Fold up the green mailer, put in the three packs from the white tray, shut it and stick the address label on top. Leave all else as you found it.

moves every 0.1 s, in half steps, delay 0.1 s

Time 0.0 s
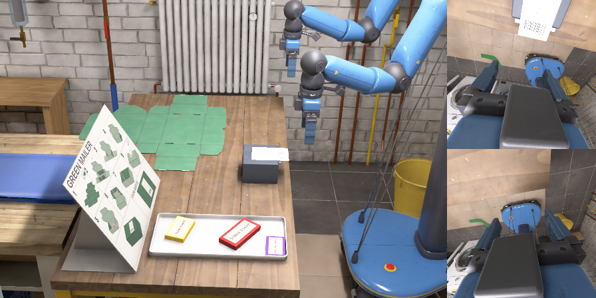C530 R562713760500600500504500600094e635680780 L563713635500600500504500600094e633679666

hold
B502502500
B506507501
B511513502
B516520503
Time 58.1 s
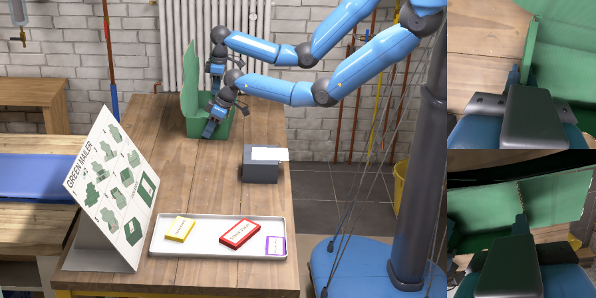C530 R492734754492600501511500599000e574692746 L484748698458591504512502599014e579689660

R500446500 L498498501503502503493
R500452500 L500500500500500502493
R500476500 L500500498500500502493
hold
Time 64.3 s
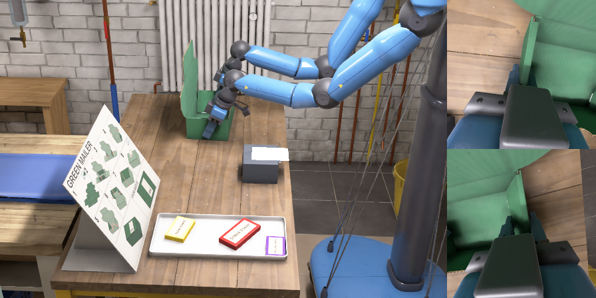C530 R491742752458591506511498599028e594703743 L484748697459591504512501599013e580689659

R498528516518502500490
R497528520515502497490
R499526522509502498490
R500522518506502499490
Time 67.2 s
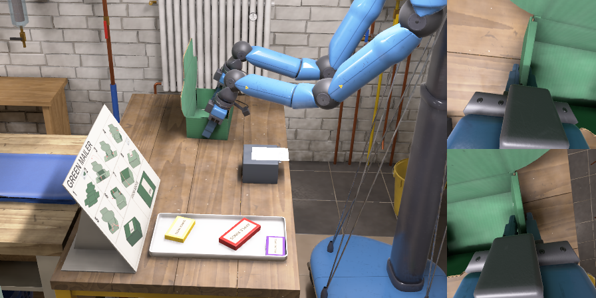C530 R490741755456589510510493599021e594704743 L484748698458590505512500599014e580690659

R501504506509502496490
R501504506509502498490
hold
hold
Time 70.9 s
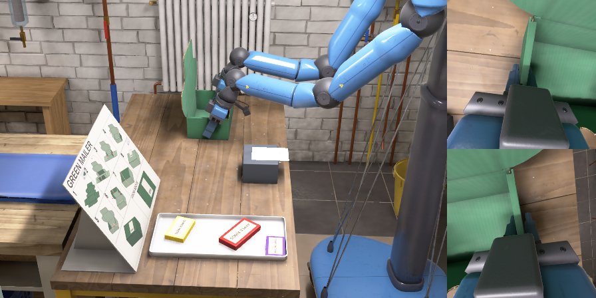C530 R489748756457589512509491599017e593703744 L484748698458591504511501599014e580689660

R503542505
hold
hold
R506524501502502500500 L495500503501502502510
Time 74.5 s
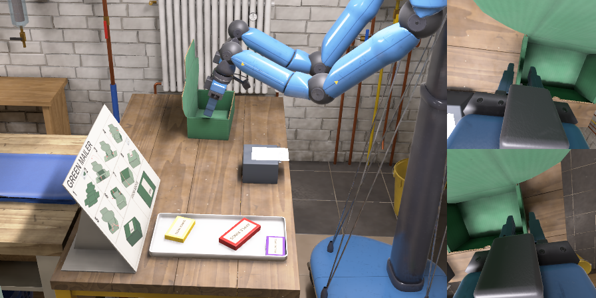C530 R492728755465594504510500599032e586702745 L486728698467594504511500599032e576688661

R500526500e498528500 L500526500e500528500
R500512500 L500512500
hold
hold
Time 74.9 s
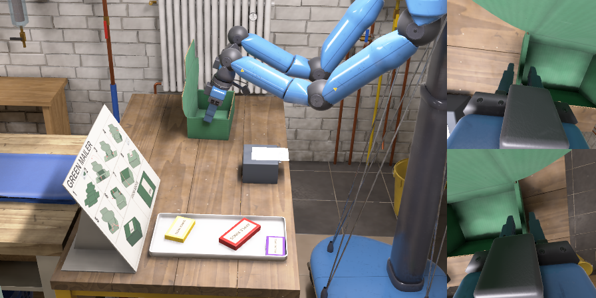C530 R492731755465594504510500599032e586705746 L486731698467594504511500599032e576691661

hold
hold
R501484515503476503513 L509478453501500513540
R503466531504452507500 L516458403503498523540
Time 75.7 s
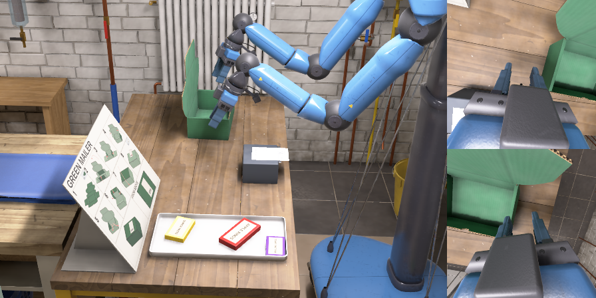C530 R493720765459590488461494592045e586704753 L492722667452588500500500600056e589705646

R503460540506442512500 L523500366500468500527
R506460538504442511500 L523502366500468500500
R506458538506442510500 L525502366498466500500
R504458538506442510500 L527500365498466500500
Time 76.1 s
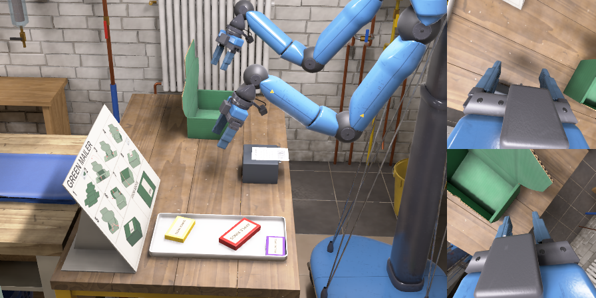C530 R494711774460588473426486565045e581700762 L496723637453588488475500597083e595708637

R488462534506442512500 L527500365498466500500
R467466529506442512500 L526502369500466500500
R440476521504448509500 L524502380500470500500
R421486515504456509500 L520502394498474500500
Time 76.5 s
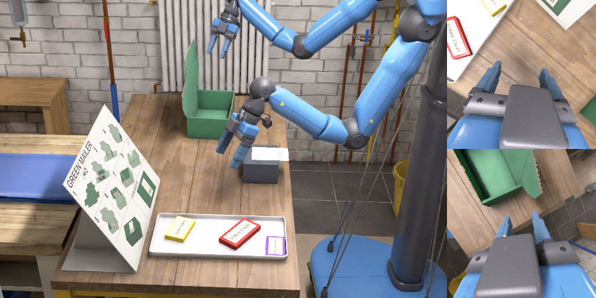C530 R487704780468586460407478528045e571688771 L502723609457588478453499588083e597710629

R424490507504464507500 L518502395498474500500
R458492503503480505500 L523500384500470500500
L527500373500468500500
R502500500 L530502369498468500500
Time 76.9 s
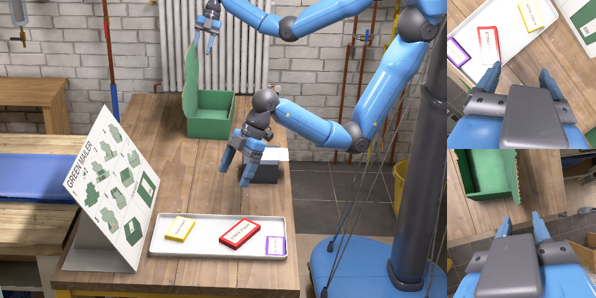C530 R477703781472585456404474510045e562676774 L506724587463588470437500577083e597709624

L528516379498470500500
L519548410498476500500
L511566445498484500500
L506546473
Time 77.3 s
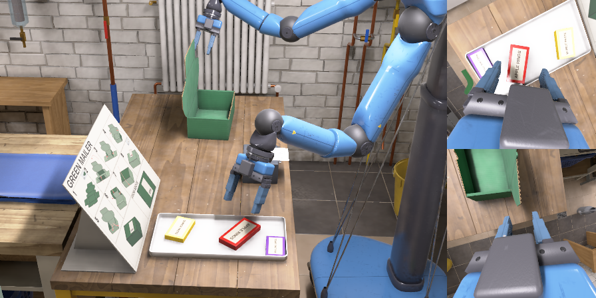C530 R477703781472585456404474511045e562677774 L511733562470588462422500562083e597708617

R500500500 L502518492500498502500
hold
hold
hold
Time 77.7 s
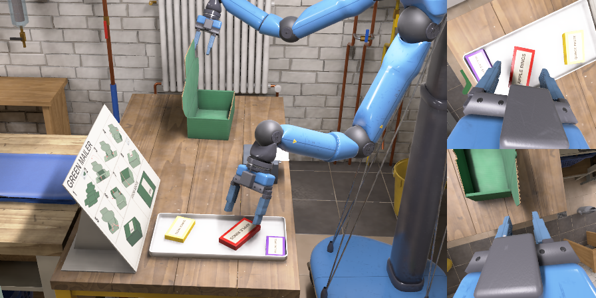C530 R477703781472585456404474511045e562677774 L512735561470587462421500561083e598708617

hold
hold
L496528501
L495554503
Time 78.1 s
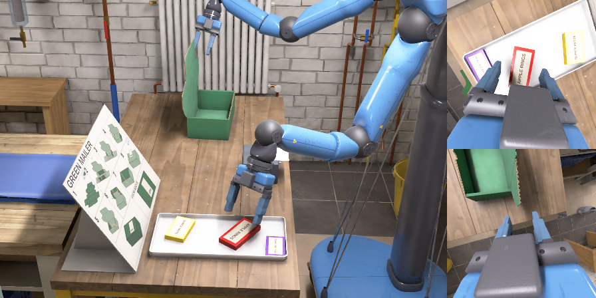C530 R477703781472585456404474511045e562677774 L511737561470587462421500561083e598708617

L497552503
L500536502500502500500
L500530500
L502524500
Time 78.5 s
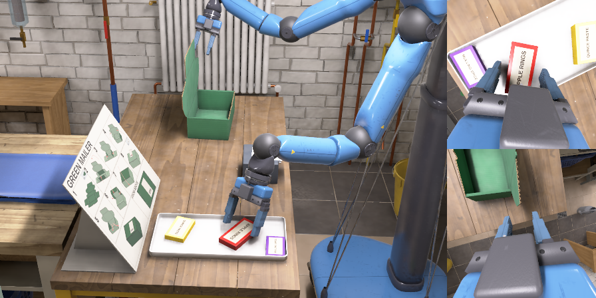C530 R477703781472585456404474511045e562677774 L511747562470587462422500562083e599709618

L502514500
hold
hold
L500498500500500500460
L500498500500500500460
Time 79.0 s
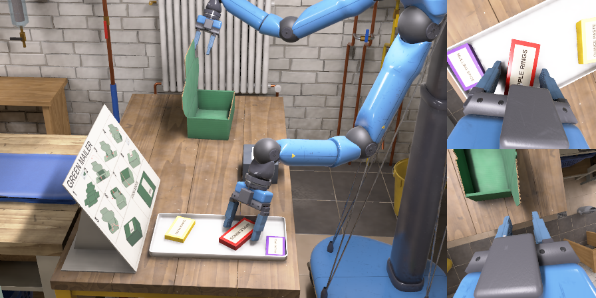C530 R477703781472585456404474511045e562677774 L511749562470587462422500562083e600709618

L500498500500500500460
L500500500500500500464
hold
hold
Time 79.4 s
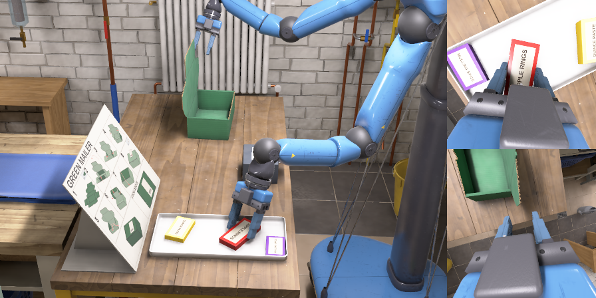C530 R477703781472585456404474511045e562677774 L511749562470587462422500562056e600709618

L500500500
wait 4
L500480500
L500454500
L500416502
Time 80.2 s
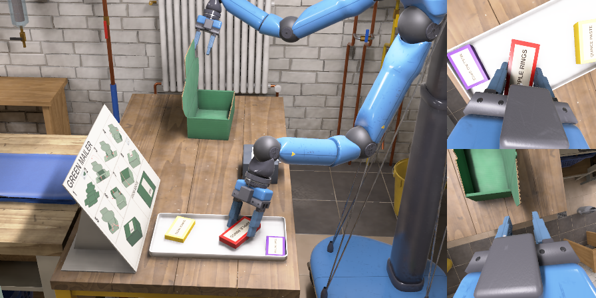C530 R477703781472585456404474511045e562677774 L511744562470587462422500562056e599709618

L500388510500502500500
L491396547500510500500
L482422586500520500500
L478458614500528498500
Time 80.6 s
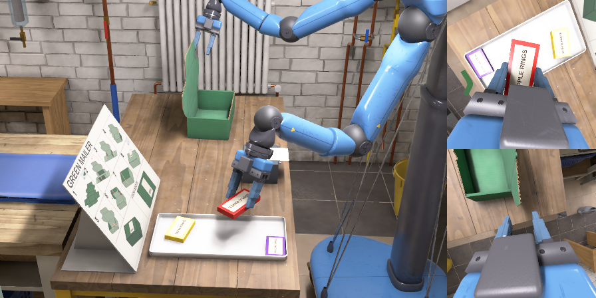C530 R477703781472585456404474511045e562677774 L509723572466587464427500568056e595707619

L476486630500532498500
L475498634500532500500
L475500634502532500500
L475498634502534500500
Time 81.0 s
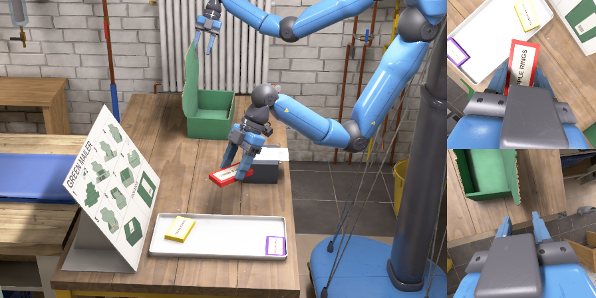C530 R477703781472585456404474511045e562677774 L503721601459587473445500584056e596709627

L475500634500534500500
L475500634500532500500
L477498634502532500500
L477498634502532500500
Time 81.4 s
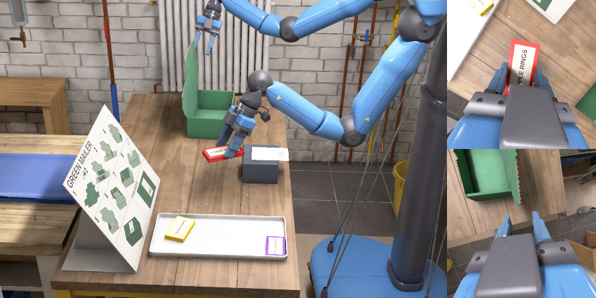C530 R477703781472585456404474511045e562677774 L498721631454587484468501595056e595709636

L475500634500534500500
L477498634500534500500
L478498632502532500500
L480498633502530500500
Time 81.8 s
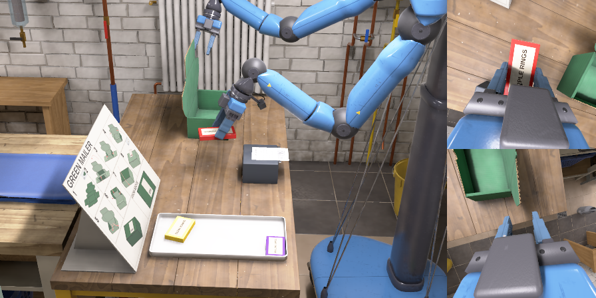C530 R477703781472585456404474511045e562677774 L493721660452587496492501600056e590706645

L481500633502528500500
L485502634502522500500
L492504634500516500500
L498504633
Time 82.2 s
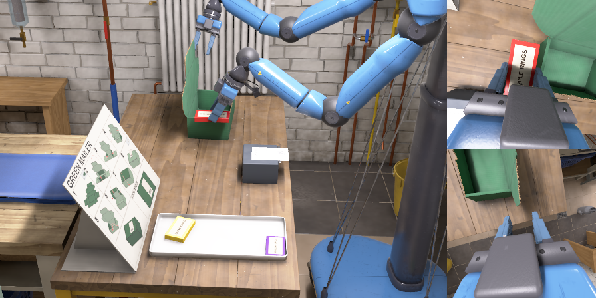C530 R477703781472585456404474511045e562677774 L490722690452588504509501600056e585700656

L500506631502502500500
L503508630
L503508628
L502506626
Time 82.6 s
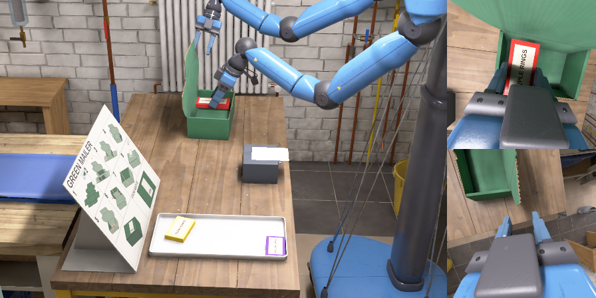C530 R477703781472585456404474511045e562677774 L490724719452588505510500599056e581691671

L502506613
L502502572
L501500529
L499498504
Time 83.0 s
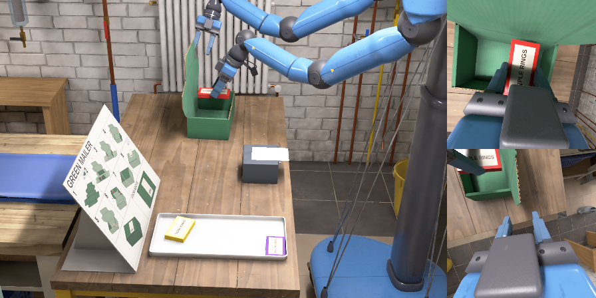C530 R477703782472585456404474511045e562677774 L491725736452588505510500599056e579682681

hold
hold
hold
L498542501
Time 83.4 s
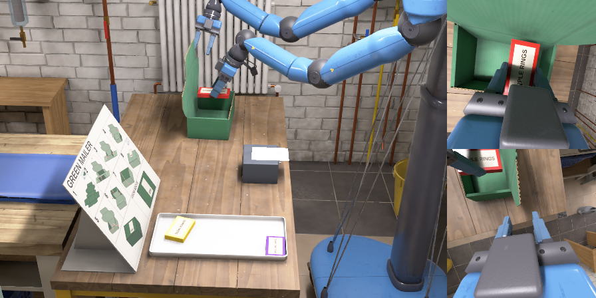C530 R477703781472585456404474511045e562677774 L490724736452588505510500599056e578682681

L496582501
L494596499
L494590499
L498564500
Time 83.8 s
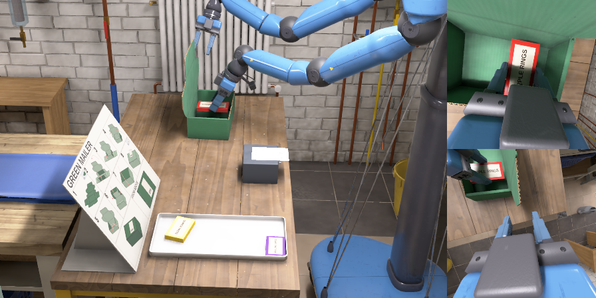C530 R477703781472585456404474511045e562677774 L489744736452588505510500599056e577679682

L500536500500500500511
L502516499
hold
hold
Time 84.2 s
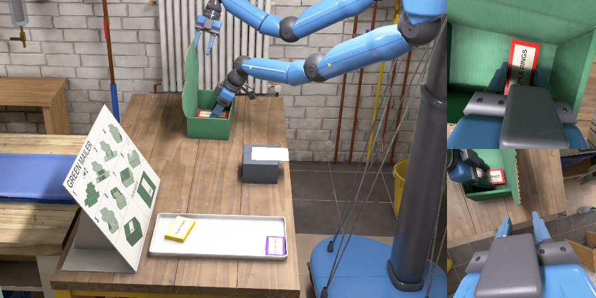C530 R477703781472585456404474511045e562677774 L489749736452588505510500599060e576677683

hold
hold
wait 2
L502454500
L506410499
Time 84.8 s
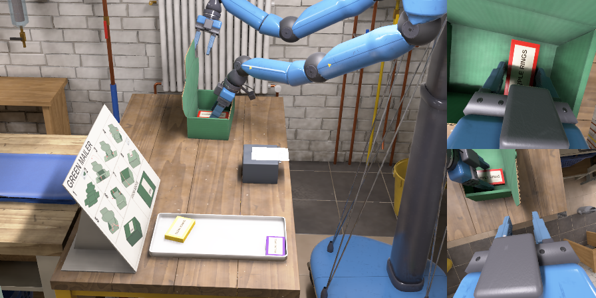C530 R477703781472585456404474511045e562677774 L489748736452588505510500599067e577679682

L511396488500500500512
L515396471499500496500
L511418437498500491500
L501462398497500485500
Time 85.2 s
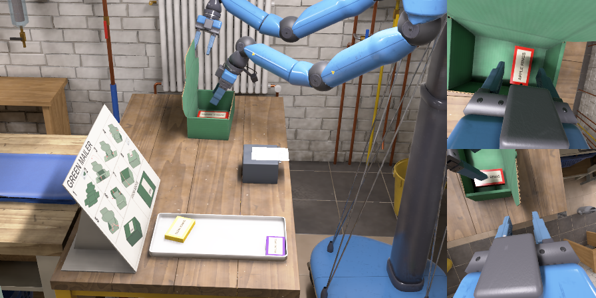C530 R477703781472585456404474511045e562677774 L492725732453588505511500599079e579685677

L494494373498498481500
L492500367499498479500
L494500367497500479500
L496500368497500479500
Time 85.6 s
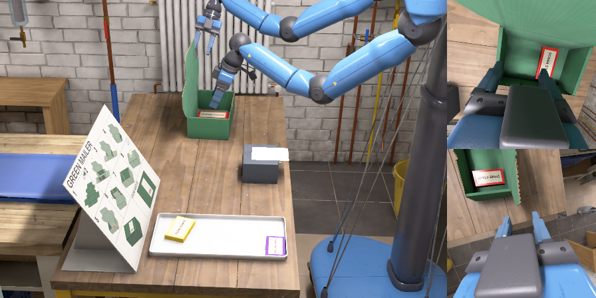C530 R477703781472585456404474511045e562677774 L490722709464593504510500600079e577690667

L493500369498496481500
L489500368497488485500
L486500374496478493500
L484502383496470499500
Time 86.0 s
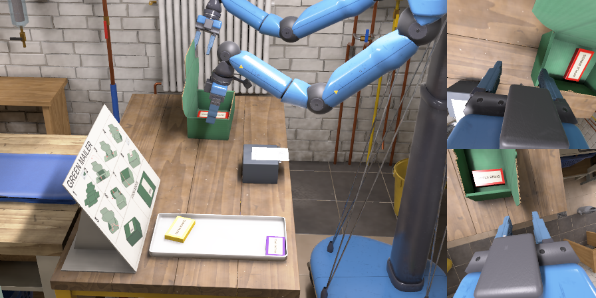C530 R477703781472585456404474511045e562677774 L488722676477597501504500600079e573692651

L484502392497466503500
L484500394497464503500
L484500394497464503500
L482502393495464505500
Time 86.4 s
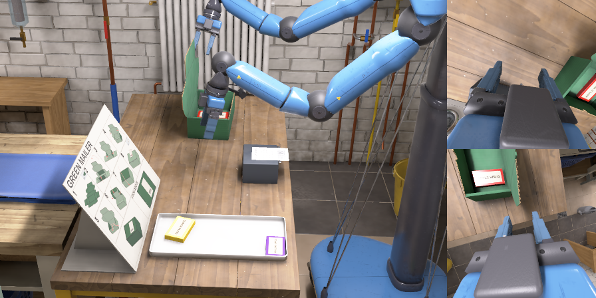C530 R477703781472585456404474511045e562677774 L484723652477597493478502598079e572693642

L482502393495464505500
L484500394497464503500
L484500394497464503500
L484500394497464505500
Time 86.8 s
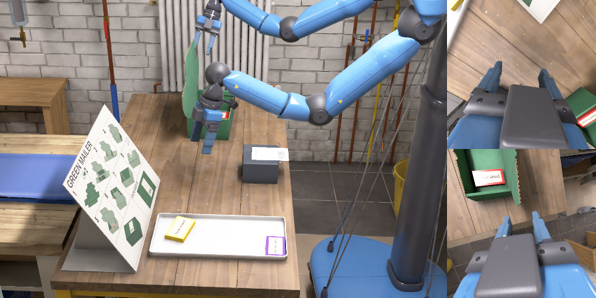C530 R477703781472585456404474511045e562677774 L481723631477596485455503589079e570692636

L486502394497464505500
L486500394497464505500
L484500394497464505500
L483500396497464505500
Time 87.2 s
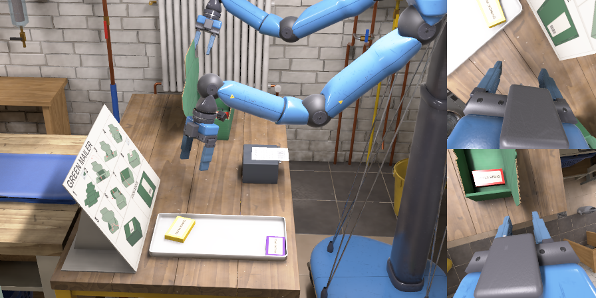C530 R477703781472585456404474511045e562677774 L476724604479595476429503570079e565686625

L485500396495464503500
L486500394497464503500
L485502396495466505500
L487508398492466506500
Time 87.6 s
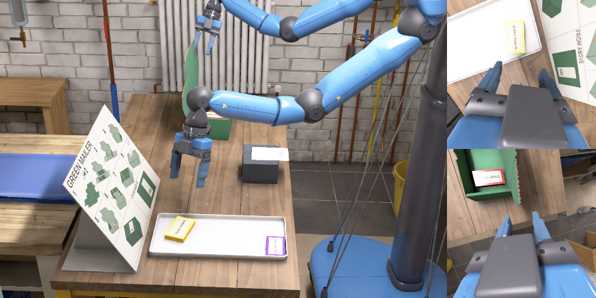C530 R477703781472585456404474511045e562677774 L473724580485594468412502548079e559676616

L489526422488474509500
L493552459477486511500
L497556487477496509500
L500532500487500505500
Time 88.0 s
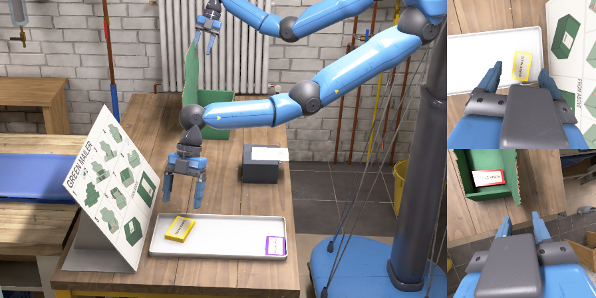C530 R477703781472585456404474511045e562677774 L471730566485589457406501533079e556671613

L499510504493500503500
L500502502498500501500
hold
hold
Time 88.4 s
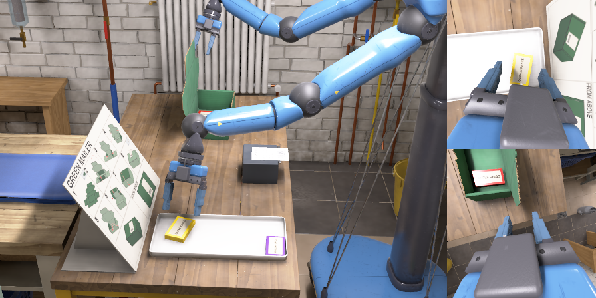C530 R477703781472585456404474511045e562677774 L471735566483586451405500532079e557673614

hold
L499512504489500504497
L497524503475500509500
L497530503471500510500
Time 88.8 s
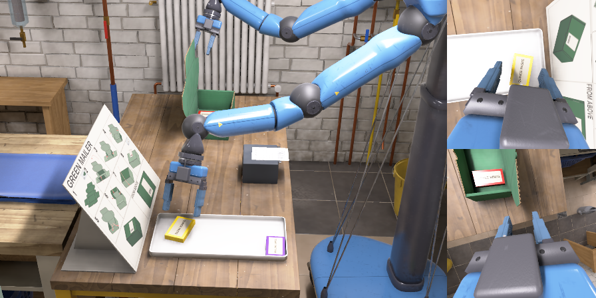C530 R477703781472585456404474511045e562677774 L471737566482582446405500532079e558676617

L497528503477500509500
L497522503500500502500
L500516500522500493500
L500510498530500495500
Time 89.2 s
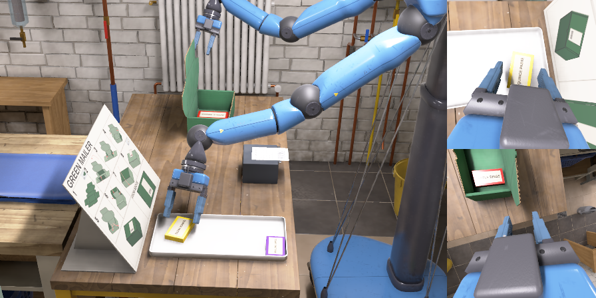C530 R477703781472585456404474511045e562677774 L470742567479577440405500532076e556673617

L500512498531502499500
L500512500530502503500
L500510500528502504500
L502510500528504504500
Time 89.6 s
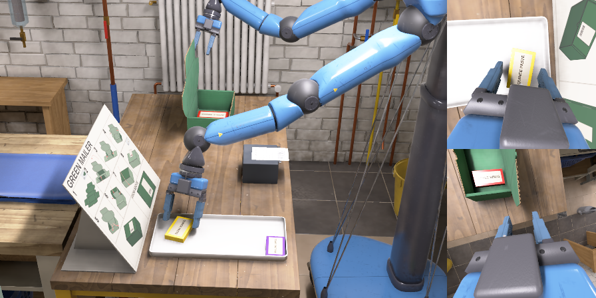C530 R477703781472585456404474511045e562677774 L470745567479589459406493532076e556670611

L500510502525504506500
L502516500515502508500
L502518500503502507500
L502514500
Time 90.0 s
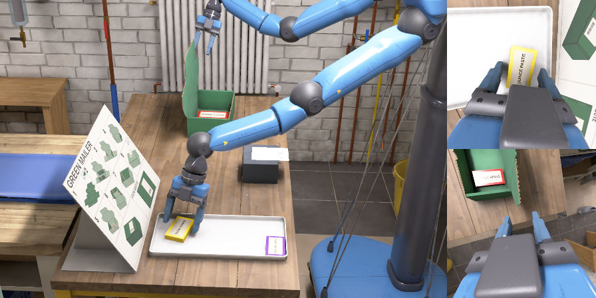C530 R477703781472585456404474511045e562677774 L470748567474593473407484533076e558672608

L500512500500500502460
L500512500500500500460
L500512498502500500460
hold
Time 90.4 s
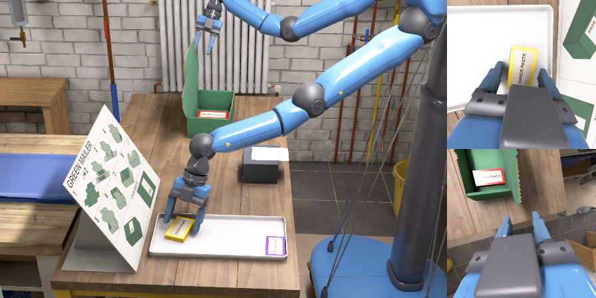C530 R477703781471585456404474511045e562677774 L470748567474592471407484534069e558671608

L502510499500498500472
hold
hold
L501510502502500500500
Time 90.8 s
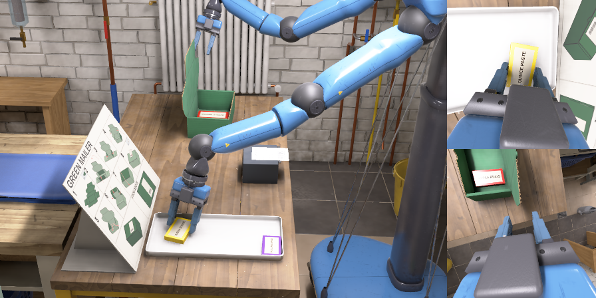C530 R477703781471585456404474511045e562677774 L470748567474592471407484533055e557671608

hold
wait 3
L502500500502500499500
L502490500503500497500
L500480500503500497500
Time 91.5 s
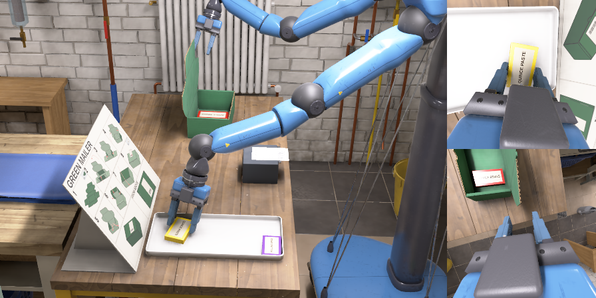C530 R477703781472585456404474511045e562677774 L470748567474593472407484533055e558671608

L500466500501500494500
L502426500495500485500
L501392506491500475500
L503408523492504482500
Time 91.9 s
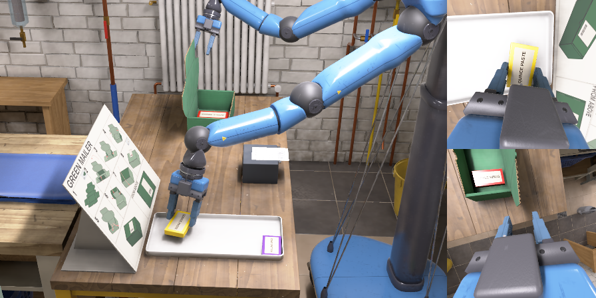C530 R477703781472585456404474511045e562677774 L470736567482594471406493533055e554665609

L506442538492512492500
L510462545493514496500
L511464552494516499500
L513478575499526498500
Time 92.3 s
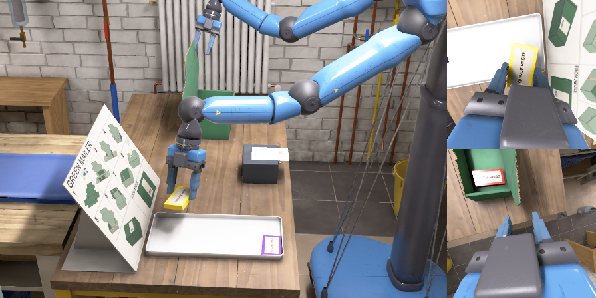C530 R477703781472585456404474511045e562677774 L471723575486593467409500541055e558675615

L516492598501534496500
L516498608501536494500
L517500611503536495500
L517500611503536495500
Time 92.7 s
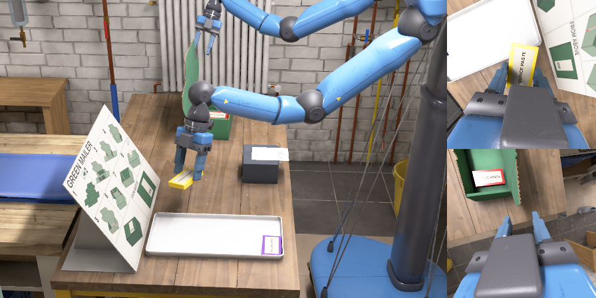C530 R477703781472585456404474511045e562677774 L475721597481594472422503563055e564685625

L518502609503536495500
L518500607503536495500
L518500609503536497500
L517500611503536497500
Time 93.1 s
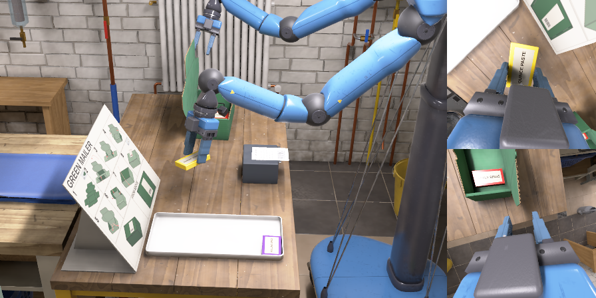C530 R477703781472585456404474511045e562677774 L479721621477595480443503582055e569691634

L518500609503536495500
L518500609503536495500
L518500607503536495500
L520498607503536495500
